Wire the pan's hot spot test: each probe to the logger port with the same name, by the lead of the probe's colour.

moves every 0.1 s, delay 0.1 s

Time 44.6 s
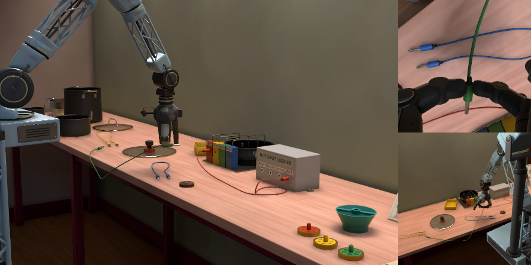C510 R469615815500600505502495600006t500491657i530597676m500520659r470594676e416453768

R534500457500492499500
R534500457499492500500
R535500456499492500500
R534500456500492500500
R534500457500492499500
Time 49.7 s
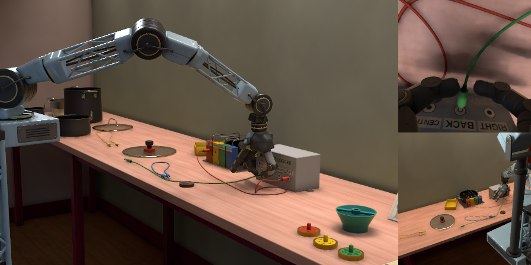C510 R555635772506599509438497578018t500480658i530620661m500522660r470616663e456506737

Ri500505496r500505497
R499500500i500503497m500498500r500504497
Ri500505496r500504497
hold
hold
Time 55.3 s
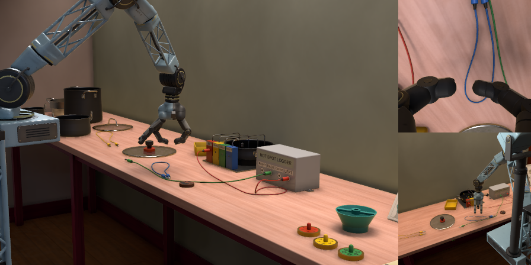C510 R465615838496600503401497489022t500476658i530624657m500521660r470625657e428464765

R457501535499486500500
R456503535499486500500
R457506535500486500500
R457509534500486500500
R457512533499486500500
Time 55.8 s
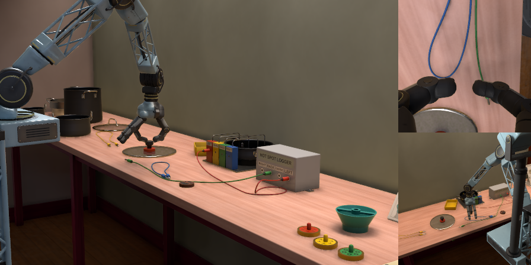C510 R442618857497600501407497464022t500476658i530624657m500521660r470625657e424465779

R457515533499486500500
R460516532499486500500
R463516530500487500500
R468514525500490500500
R475511519500492500500
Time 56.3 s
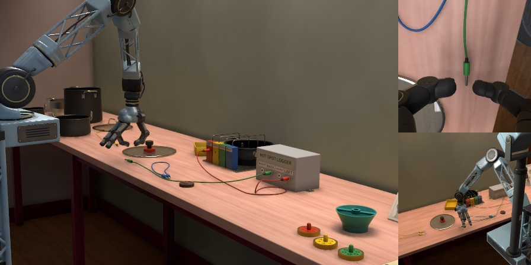C510 R421626873497600498418496443022t500476658i530624657m500521660r470625657e421471796

R485507512500495500500
R494503505
hold
hold
hold
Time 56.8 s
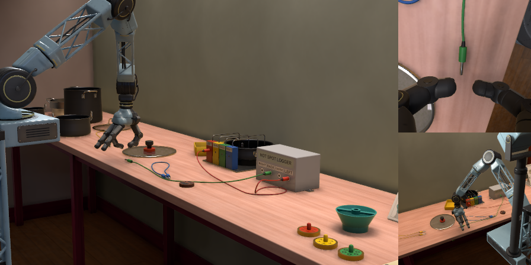C510 R417628876497600498421496439022t500476658i530624657m500521660r470625657e420473800

R503506496
R507512491500501500500
R511520486500502500500
R512525484500502500500
R510526485500502500500
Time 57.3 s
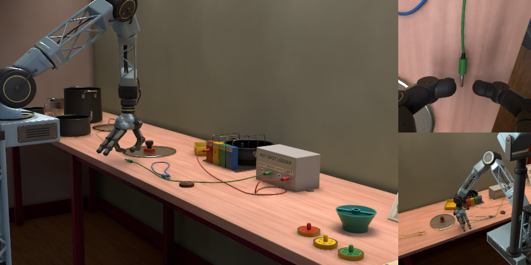C510 R421636871497600498420496441022t500476658i530624657m500521660r470625657e423476800

R507522491
R503516495
R501511498
R501506499
hold
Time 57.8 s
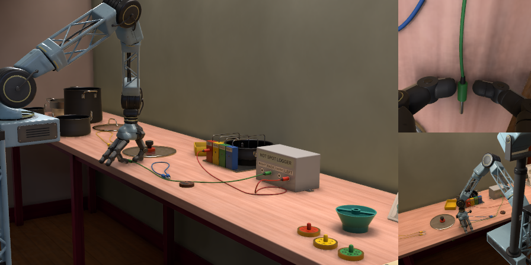C510 R423643868497600498419497441021t500477657i530624657m500521660r470625657e426480802

hold
Rt500499501
Rt500500501m500498500
Rt500503501m500495500
Rt500504501
Rm500495500
Rt500503501m500495500
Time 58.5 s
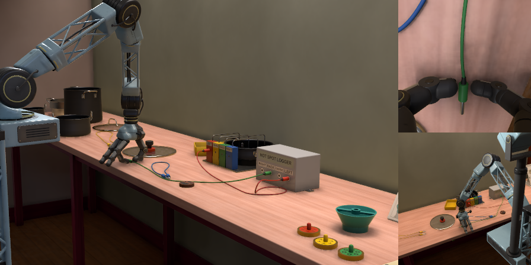C510 R423643868498600498419497441014t500480657i530624657m500517660r470625657e425480802

Rt500503501m500495500
Rt500500501m500500501
Rt500501499i500498502m500495497r500499501
Rt500505497i500495504m500490494r500495504
Rt500508495i500493506m500486491r500491508
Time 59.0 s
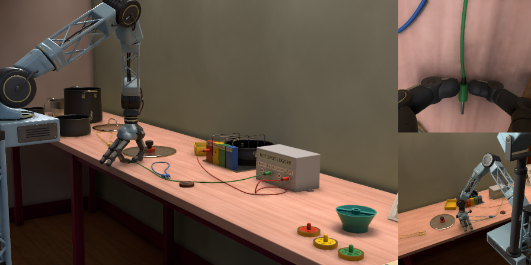C510 R423643868497600498419497442009t500481657i530623658m500514660r470624657e425480802

R499500500t500507496i500492506m500487493
R499494500t500508496i500492506m500487493r500492506
R500487499500501500500t500508497i500492506r500492506
R505476497500504501500t500509497i500492505r500492506
R511467494499507501500i500492505m500486493r500492505
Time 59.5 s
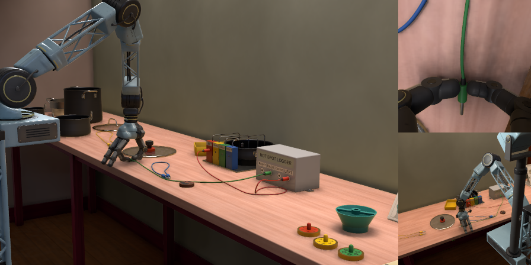C510 R423640868497600498418497442007t500482656i530612667m500512659r470612668e425477799

R520461491499512502500i500492505r500496502
R528459487498516503500t500508496i500492505
R536462483498521505500i500492504r500496502
R542469479498525506500i500492504r500494503
R546479477499528506500i500494503r500493504
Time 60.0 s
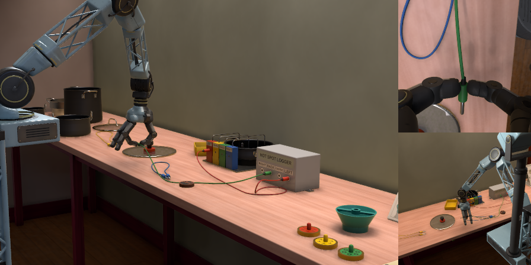C510 R437620861491600497406491468007t500483657i530599674m500512660r470604672e426468782

R549489476499530506500
R552496475500531506500r500496502
R552500475500531506500
R552500475501531506500
R551501475502531506500r500498500
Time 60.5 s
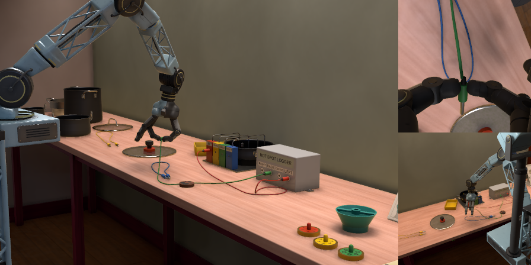C510 R463615849480598505405480523007t500483657i530595676m500512660r470597676e435472768

R551502475503530505500
R551504475503530504500r500498501
R550509476504530504500
R548515478504528504500
R542523483503522503500
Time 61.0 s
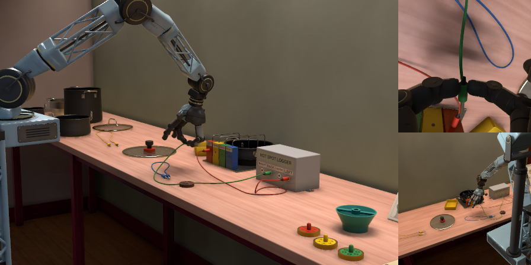C510 R490618837478595522434469568007t500483657i530595676m500512660r470595676e443481756

R534527492503516501500
R523526500502509500500
R514520503
R505511504
R501504502500500499500
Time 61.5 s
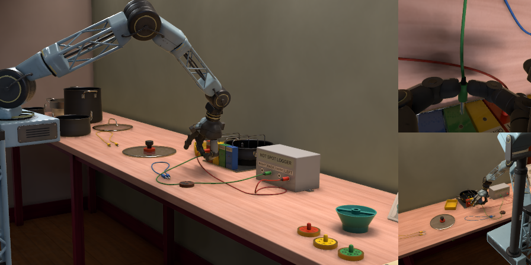C510 R505630835481594529450465579007t500483657i530595676m500512660r470594677e450493755

hold
R500499500500500499500
hold
hold
R506499505
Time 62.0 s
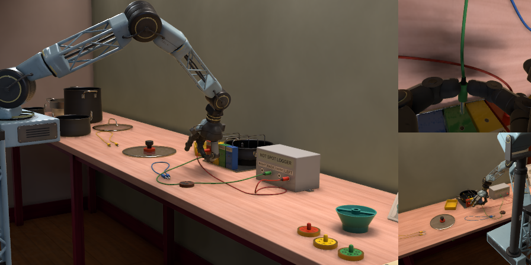C510 R505630835482594529450466579007t500483657i530595676m500512660r470594677e450492755

R513499510500501500500
R516499511
R514499510
R512499508
R510499506500499499500
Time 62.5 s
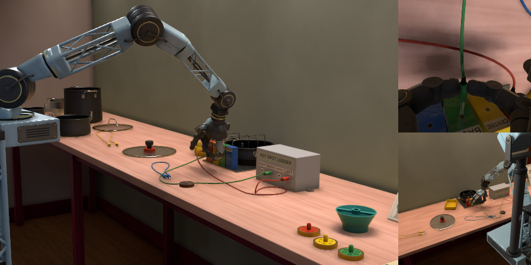C510 R511630839482594529451466580007t500483657i530595676m500512660r470594677e452498759

R508499505500496499500
R506499504501495499500
R505500504502495497500
R504499503503496496500
R502499502502497497500
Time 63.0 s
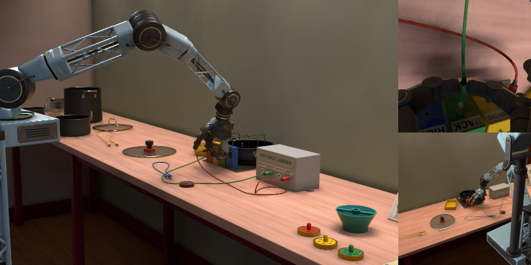C510 R515629841482594530444466576006t500482657i530595676m500512660r470594677e453500760

hold
hold
hold
Rt500504498m500493497
Rt500501500m500499500
Rt500499500m500501500
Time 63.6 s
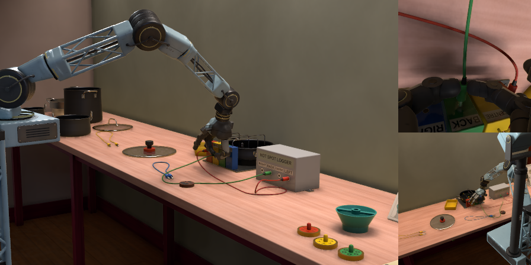C510 R515630842483594530443466574007t500482657i530595676m500513660r470594677e453500759

hold
Rt500499499m500500499
Rt500499499m500501499
Rt500496499m500503499
Rt500496500
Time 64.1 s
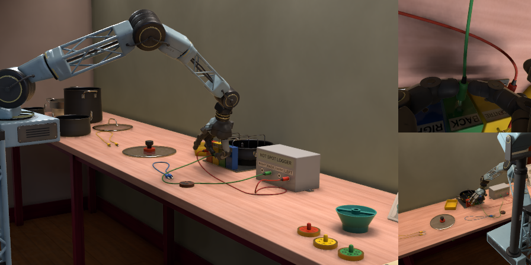C510 R515629842484594530442466574012t500479657i530595676m500515660r470594677e453500759

Rt500497500i500502499m500503500r500502499
Rt500500501i500515492m500503500r500516491
R497500498t500502501i500517491r500519489
R492501496501500499500i500516490r500519488
R491502494502500498500i500516489r500515489
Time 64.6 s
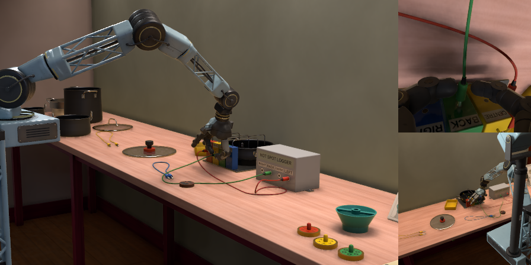C510 R514629841484594531442466574017t500478658i530611668m500519660r470612667e452499758

R492504495502500497500i500513490r500511491
R495504497502500498500i500509493r500508494
Ri500503497
Ri500503497
hold
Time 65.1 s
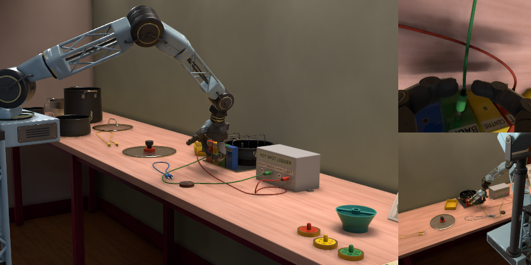C510 R512631840487593533441466573017t500479658i530623658m500519660r470625657e452497755

hold
Rt500503500m500497500
Rt500505500m500496500
Rm500496500
Rt500504500m500496500
Rt500503500m500496500
